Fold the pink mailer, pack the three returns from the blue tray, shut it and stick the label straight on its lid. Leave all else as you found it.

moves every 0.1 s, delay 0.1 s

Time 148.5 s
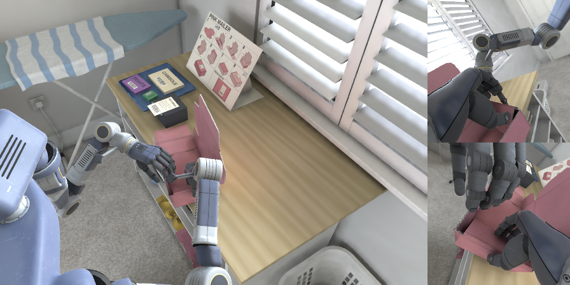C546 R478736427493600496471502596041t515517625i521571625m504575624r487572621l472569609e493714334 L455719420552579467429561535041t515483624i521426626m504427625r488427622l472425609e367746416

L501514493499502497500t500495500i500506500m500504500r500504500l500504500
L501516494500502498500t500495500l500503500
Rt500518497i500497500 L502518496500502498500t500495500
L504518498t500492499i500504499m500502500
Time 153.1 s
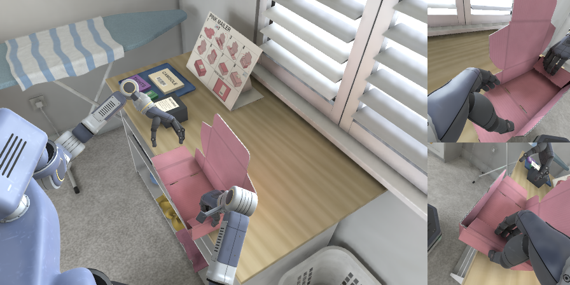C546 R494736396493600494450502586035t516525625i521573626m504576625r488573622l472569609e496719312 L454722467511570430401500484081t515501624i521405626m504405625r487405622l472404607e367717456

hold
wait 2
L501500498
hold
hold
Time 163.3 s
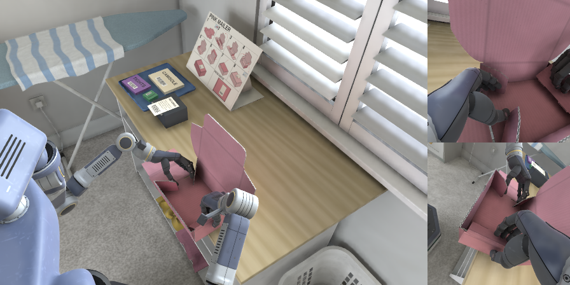C546 R494737395493600495450501587029t513526624i521568625m504574625r487572621l472569609e495720312 L466741442544564438416505445058t515484626i521414627m504409626r487403622l472404607e362744421

L475494536t500510499i500495499m500497499e488488519
Rt502513497 L481494527t500510499i500496499m500499500r500502500l500501500
Lt500509499i500495499m500498500r500501500l500499500
Rm500499500 Lm500498500r500499500
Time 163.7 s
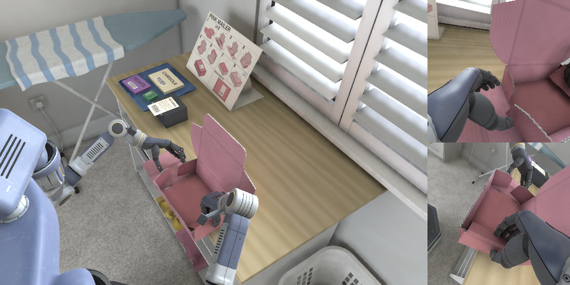C546 R494737395493600494450501587029t513526624i521568625m504574625r487572621l472569609e495720311 L457739455544564437416505445077t515498625i521407626m504406625r487404622l473406607e359740426

L501500499i500498500r500499500
hold
R500500500500500500500
hold
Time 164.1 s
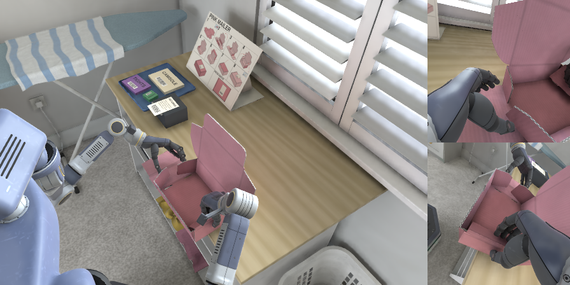C546 R494737395493600495450501587029t513527624i521568625m504574625r487572622l472569609e495720312 L457739454544564437416505446084t515503624i521404625m504404625r487403622l472405607e359740426

hold
hold
R499501499
L499499499500501499500t500499500i500501500m500501500r500501500
Rt501511497 L498493501499505495500
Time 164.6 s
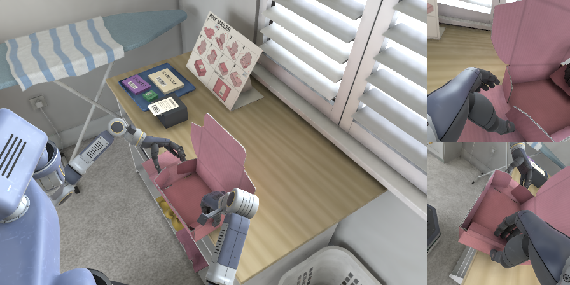C546 R494737396493600495450501587029t513527624i521568625m504574625r487572622l472569609e495720312 L458739455544564437416505446084t515503624i521404625m504404625r487403622l472405607e359740426

Rt501510498i499495500 L497486503497510491500t500498500i501500500r500501500l500499500
L497483502496513488500t500499500i500501500
Rt501509498i500496499 L497483501496514487500t500499500i501500500r500501500
Rt501508498i500497499m500500499 L497486500497514488500i500501500m500501500
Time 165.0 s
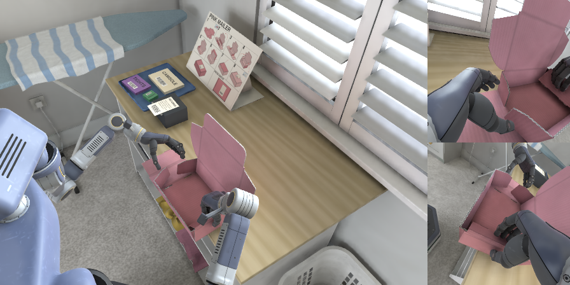C546 R494737396493600495450501587029t513527624i521568625m504573625r487572622l472569609e495720312 L456733455542555428410515459081t515501624i521405625m504405625r487404622l472404607e361738432

Rt501506499i500498500m500501500 L498489500497513488500t500497500i500503500m500504500r500503500l500501500
Rt501505499i500499500m500502500 L498491498497511490500t500493500m500502500r500503500l500503501
Rt501507498i500497499m500501500 L499493495498508493500t499497500m500502500l500499500
L500494492498506495500t500494500i500503500m500502500r500504500l500503502
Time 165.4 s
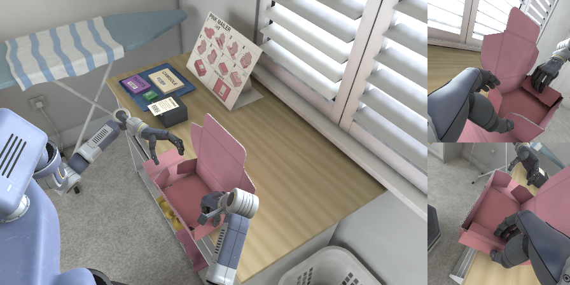C546 R494737396493600495450501587030t513526624i521568625m504575625r487572622l472569609e495720312 L455728455536545418408529475074t516496624i521408625m504407625r487407622l472406607e364736436

Rt501509498i499496499 L502494489498505495500t500484500i500509500m500506500r500506500l500506502
Rt502513497i499494499m500498500 L503495487498505495500t500498500i500505500l500504502
Rt502518495i499492498m500497499r501497499 L504496486499505495500t500494500i500504500m500503500r500505500l500505501
L505497485499505496500t501486499i500508500m500506500
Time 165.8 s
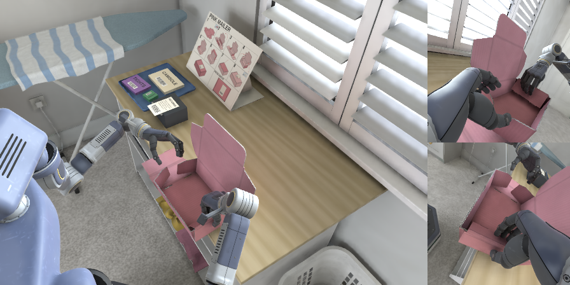C546 R494737395493600495450501587029t513527624i521568625m504574625r487572622l472569609e495720311 L456725450532540414408536482060t515488624i521414625m504413625r487413622l472410609e367737435

Rt502515496i500492499m500498500 L506497485499505496500t500499500i500504500m500505500r500504500l500505500e504500501
Ri500493499r500498500 L507499485499505496500t500503500i500501500m500501500r500503500l500503500
Rt502513497m500499500 L508502486499503497500t499507500i500499500m500502500r500503500l500503500
Rt501511497i500495499m501500500 L507506488499502498500i500501500l500501500
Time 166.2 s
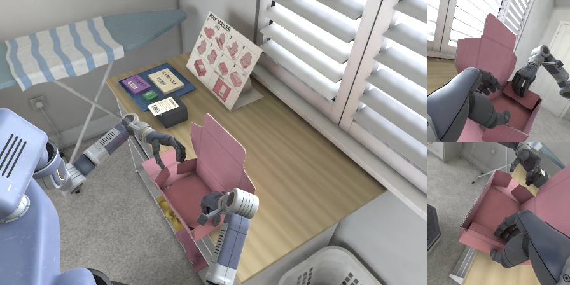C546 R494737395493600495450501586028t513528624i521568625m504573624r488571621l472569609e495720311 L459724443528536411409541488052t515485624i521419625m504417625r487418622l472416609e369738435

Rt501508498i500496499m500501500r500499500 L505509491t499500500i500502500m500503500r500502500l500502500
R499500499t500503499i500499500m499500500 L502509495t500496500i500502500m500501500
R499498499t500499500i500501500m499500500r500501500l500501500 L500507498501501499500t500498500i500502500m500502500r500502500l500502500
R499497499t500499500i500501500r500502500l500502500 L500506500501502498500t500495500i500504500m500502500r500503500l500501500
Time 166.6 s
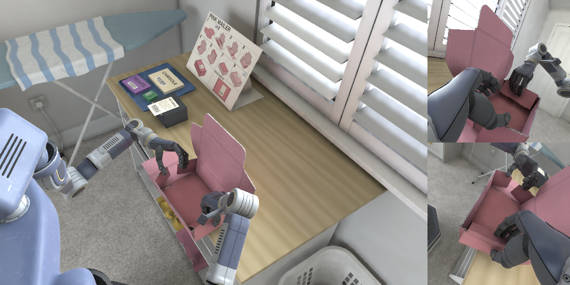C546 R494737395493600495450501587029t513527624i521569625m503573625r488572621l472569609e495720312 L461728441528535411410542489048t517483624i521420626m504419625r487420622l473418609e370739433

R500497500 L500505500501503498500t499482497i500511499m500507499r500505500
Rr500501500 L499505499501503497500t500468490i499519496m500511498l499502500
R500499499r500498500 L499504499500503497500t502463485i499523494m500514497r500506500l498503501
Rm501499500 L499503499500503498500t498514503i500496501m500502501r500504500l498506501
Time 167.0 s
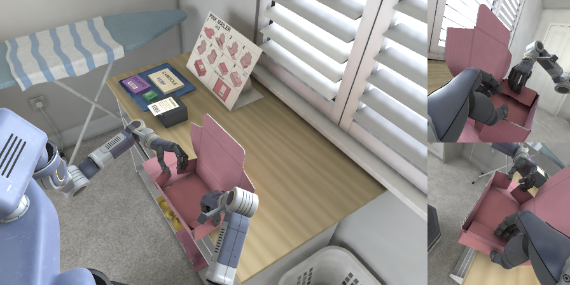C546 R494736396493600495450501586032t512525624i521570625m503574625r488573621l472571609e496720312 L461729441526536410412547493010t517457619i521437623m504429624r488424622l475419609e371739434

Rr500498500 L499503499500503498500t497524508i501491503m500499502l497501500
Rt501502500m501498500 L499503499500504498500m500499502r500504500l498506500
L499503499501504498500t499505502i500501501m500502501l497499500
Rr500498500 L499504500501503498500t500496500i500501500m500501500r500505500l497500500
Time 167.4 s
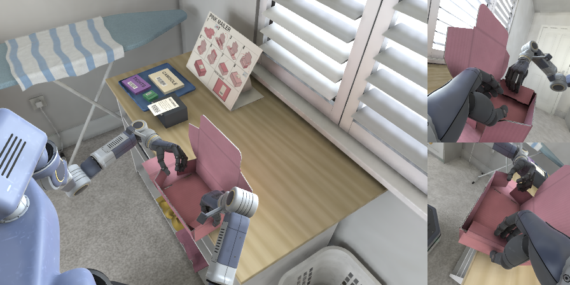C546 R494736396493600495450501586032t513525624i521570625m504573625r488572622l472571609e496720312 L460730440522536409414550499027t515474624i521432625m504431625r488429622l476423609e373738436

Rt500503499 L498503500500503498500t501482495i499508498m500504498l497500500
Rm499498499 Lt503472490i499514496m500507497
Rr500498499 L500502499500501500500t502480492i500511497m500506498
Rt501503499 Lt499516505i501494502m500499502l498508500
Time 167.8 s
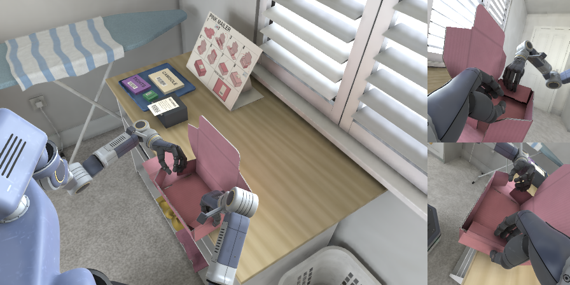C546 R494736395493600495450501586031t513525624i521570625m504573624r488571622l472571609e496720312 L460731441521536409416553502000t517453618i520442623m504437623r488433622l475422609e374737437

L500501500499500501500m500496502l498509500
Ll497509500
L500500499500500500500l496508500
Ll495506500
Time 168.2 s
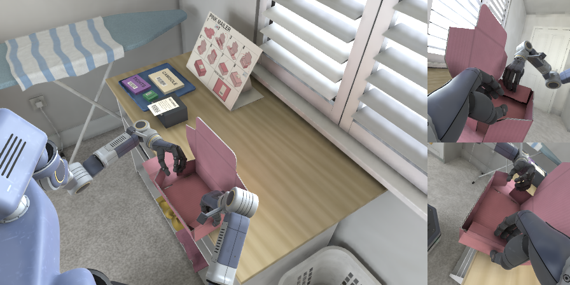C546 R494736395493600495450501586031t513526624i521570625m503572624r488571621l472571609e496720312 L460730441521536409416554502022t515471624i521435625m504434625r488433622l476431609e374737437

Ll495504500
hold
L500501500l494501501
Rt500503500m501499500 Lt500501500i500499500m500499500r500499500l494499501
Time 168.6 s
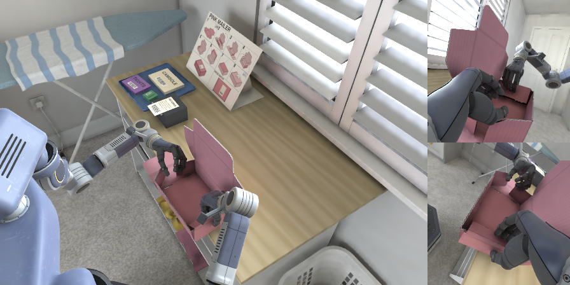C546 R494736395493600495450501586030t513526624i521570625m503572624r488571621l472571609e496720312 L460730440521537409416555503023t515472624i521434625m504434625r488433622l474435609e374737437

L500499499499498506500t500503500i500497500m500498500r500498500l494496501
L501495499499496513500t500501500i500499500m500499500r500499500
Rr500499500 L502493498499494517500t500504500i500496500m500496500r500496500l497494500
L502494498499493519500t500501500i500499500m500499500r500499500l495495500
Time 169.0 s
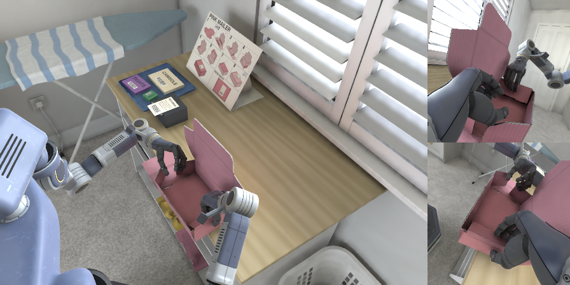C546 R494736395493600495450501586030t513526624i521570625m504572624r488571621l472571609e496720312 L460729440520539410411545499027t515474624i521432625m504432625r488432622l470431610e371737437

Rt500504500 L501495498499494515500t500505500i500494500m500495500r500495500l498492499
Rm499500500 L500497498499495508500t500501500i500499500m500499500r500499500
L500499498499496504500t500506500i500494500m500494500r500494500l500493499
L499500498499496502500t500501500i500499500m500498500r500499500l500497500
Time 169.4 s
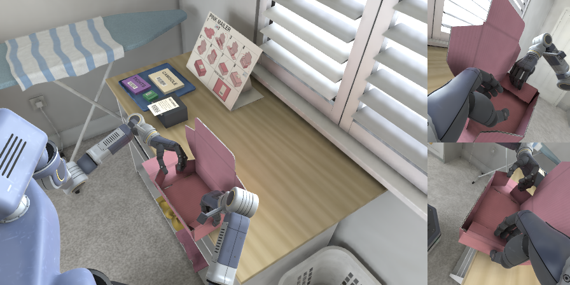C546 R494736395493600495450501586030t513526624i521570625m504572624r488571621l472571609e496719312 L461727440521542412404528491035t515478624i521428625m504428625r488428622l469422609e369737436

L499500498499496502500t500507500i500493500m500493500r500493500l500495500
Rt500503499 L499499498499496502500t500501500i500499500m500499500r500499500l502500500
L499499498499496502500t500507500i500493500m500494500r500493500l502495500
L499500497499496502500t500501500i500499500m500499500r500499500l503500500e495502495
